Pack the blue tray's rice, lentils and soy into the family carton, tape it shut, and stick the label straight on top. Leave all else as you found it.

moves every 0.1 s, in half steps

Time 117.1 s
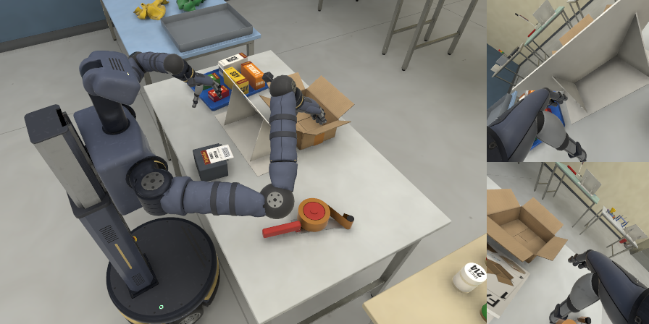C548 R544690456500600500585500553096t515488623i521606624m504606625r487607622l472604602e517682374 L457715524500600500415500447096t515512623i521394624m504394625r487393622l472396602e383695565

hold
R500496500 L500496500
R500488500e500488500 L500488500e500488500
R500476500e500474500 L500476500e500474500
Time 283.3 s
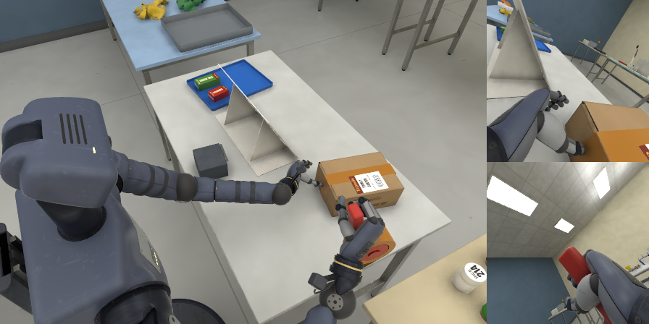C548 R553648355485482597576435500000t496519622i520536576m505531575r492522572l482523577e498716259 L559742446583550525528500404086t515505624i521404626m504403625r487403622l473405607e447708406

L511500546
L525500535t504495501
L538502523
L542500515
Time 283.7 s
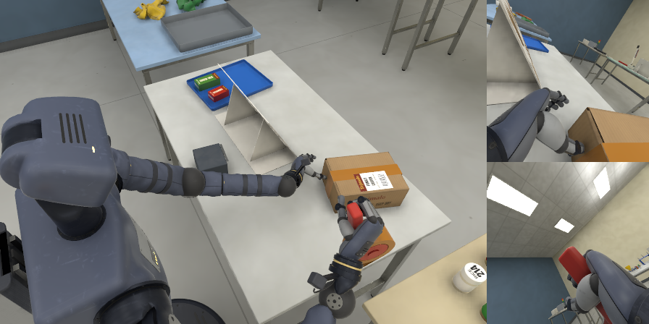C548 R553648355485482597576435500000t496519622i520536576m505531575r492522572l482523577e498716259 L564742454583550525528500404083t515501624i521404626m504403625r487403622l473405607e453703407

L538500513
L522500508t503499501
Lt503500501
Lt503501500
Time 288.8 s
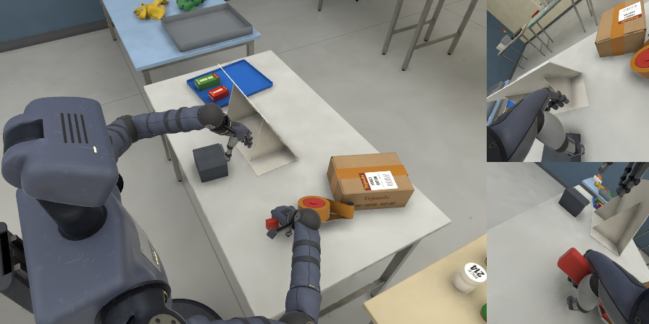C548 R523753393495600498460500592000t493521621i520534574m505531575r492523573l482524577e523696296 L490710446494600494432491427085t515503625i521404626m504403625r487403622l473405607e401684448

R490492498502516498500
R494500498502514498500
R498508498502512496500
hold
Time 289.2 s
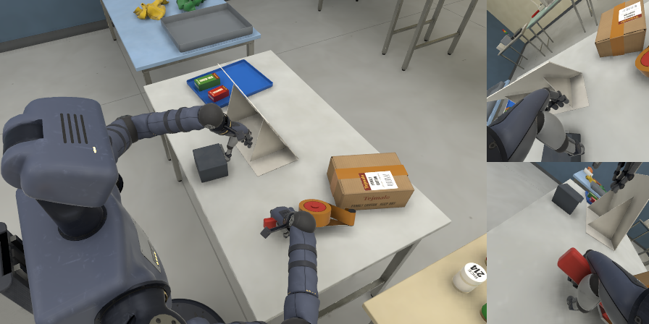C548 R521754393495600499470500595000t493521621i520534574m505531575r492523573l482524577e522698294 L490710446494600494432491427085t515503625i521404626m504403625r487403622l473405607e401684448

R500500500
hold
hold
R500498500500500500500t500502500m500500497r500499496l502499498
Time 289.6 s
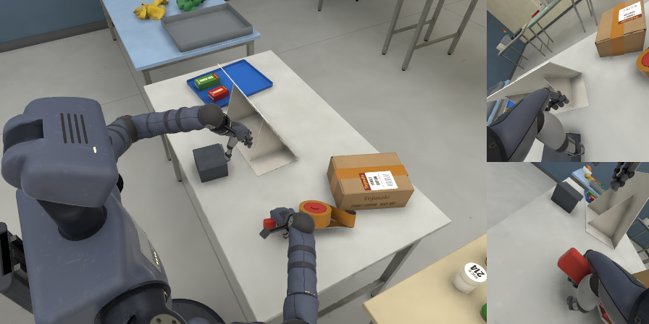C548 R521754393495600499470500595000t493521621i520534574m505531575r492523573l482524577e522698293 L490710446494600494432491427085t515503625i521404626m504403625r487403622l473405607e401684448

Rt500501500i500500499m500500499r500500498l501500499
Rt500499500i500501500m500501500r500501500l500501500
Rt500498500i500501501m500502501r500501501l499501501
Rt500497500i500502501m500502501r499502501l499502501
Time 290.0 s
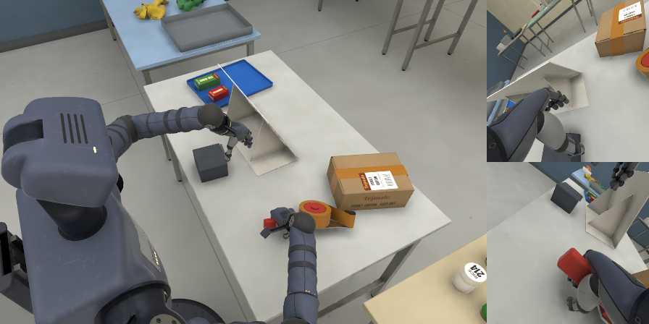C548 R521754393494600498470500596000t493519621i520534575m505532576r492524574l481525579e522698294 L490709446494600494432491427085t515503625i521404626m504403625r487403622l473405607e401684448

Rt499496500i500502501m500503501r499502501l499502501
Rt505486502i501512530m500523531r497523529l498523522
Rt512482503i502539546m499539543r496548543l496552530
Rt516487503i501548540m499541536r496557537l492566519
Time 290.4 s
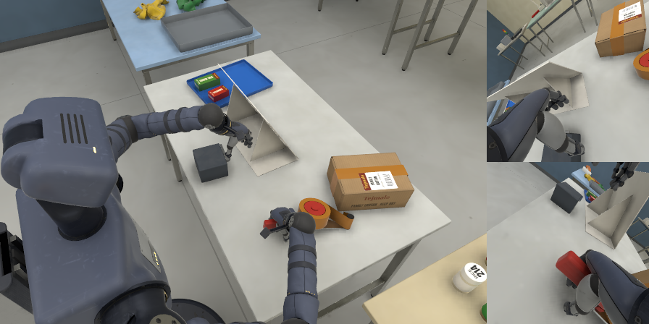C548 R521754393494600499470500596028t498506623i521547607m505551607r489545605l478550604e522698294 L490709446494600494432491427085t515503625i521404626m504403625r487403622l473405607e401684448

Rt511498501i500531516r498533515l492550501
Rt510504501i499515504m500517506r500517503l498516498
Rt507505500i500506501m500510503l501497501
Ri500506501m500507502r500506501l502493503
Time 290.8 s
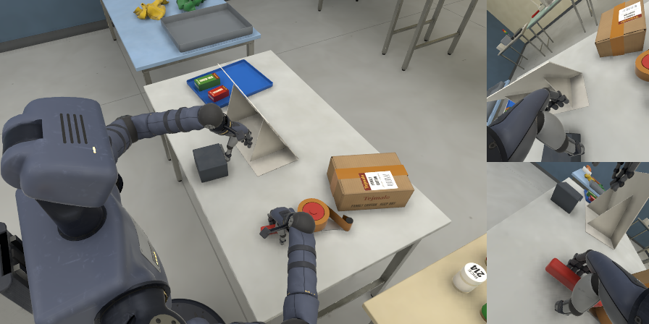C548 R521754393495600499470500595063t513505624i521583625m504583624r487584621l472593608e522698293 L490709446494600494432491427085t515503625i521404626m504403625r487403622l473405607e401684448

Rm500504501
hold
hold
R500480500i500501500
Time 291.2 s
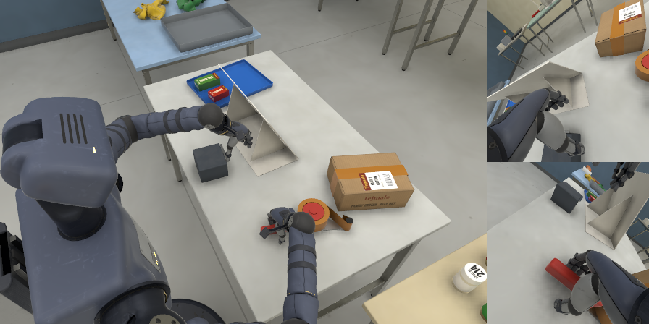C548 R521754393495600499470500595064t515507624i521586625m504586625r487587621l473589609e522698293 L490709446494600494432491427085t515503625i521404626m504403625r487403622l473405607e401684448

R500458498r500501500
R500440496
R496430490
R496418484
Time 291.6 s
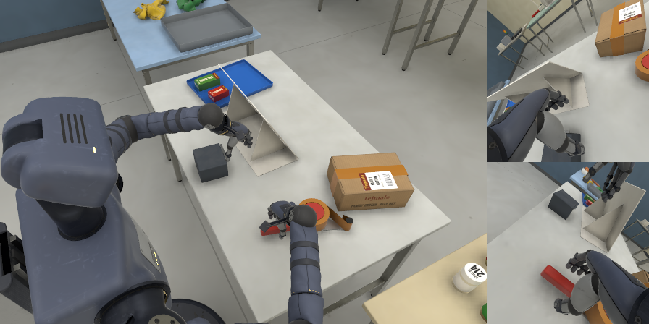C548 R521742392495600499470500596065t515507624i521587625m504587625r487587621l473589609e526694291 L490709446494600494432491427085t515503625i521404626m504403625r487403622l473405607e401684448

R496414480
R496412480
R494416480
R496432484
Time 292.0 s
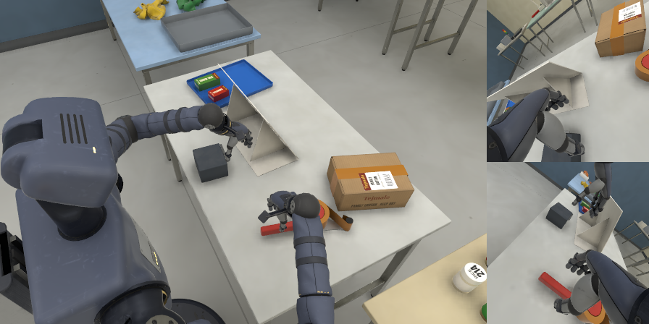C548 R520723388495600499470500596065t515507624i521587625m504587625r487587621l473589609e531688288 L490709446494600494432491427085t515503625i521404626m504403625r487403622l473405607e401684448

R498454488
R500478494
R500492498
hold
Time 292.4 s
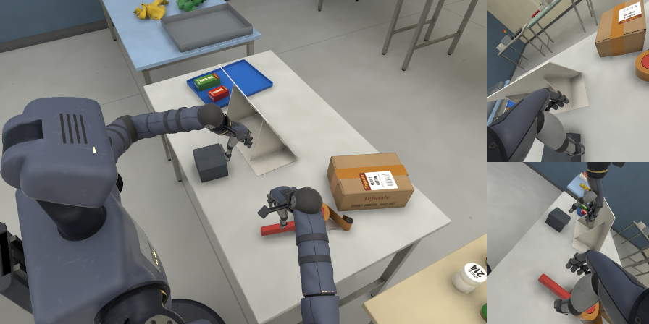C548 R520716386495600499470500596065t515507624i521587625m504587625r487587621l473589609e532686287 L490709446494600494432491427085t515503625i521404626m504403625r487403622l473405607e401684448

hold
hold
hold
hold
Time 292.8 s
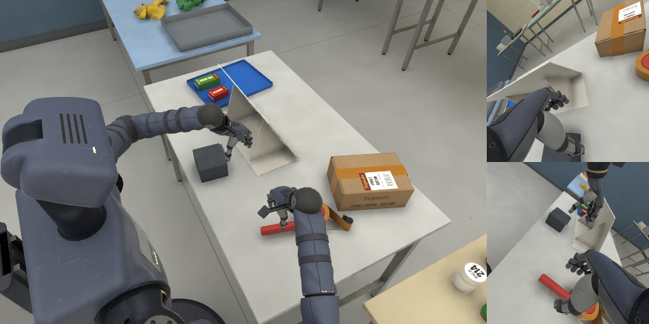C548 R520716386495600499470500595065t515507624i521587625m504587625r487587621l473589609e532686287 L490709446494600494432491427085t515503625i521404626m504403625r487403622l473405607e401684448

hold
hold
hold
hold
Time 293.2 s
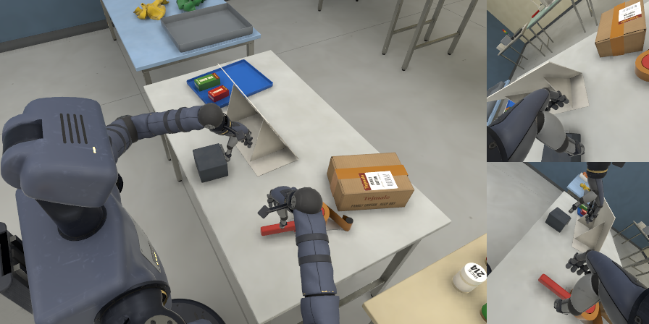C548 R520716386495600499470500595065t515507624i521587625m504587625r487587621l473589609e532686287 L490709446494600494432491427085t515503625i521404626m504403625r487403622l473405607e401684448

done
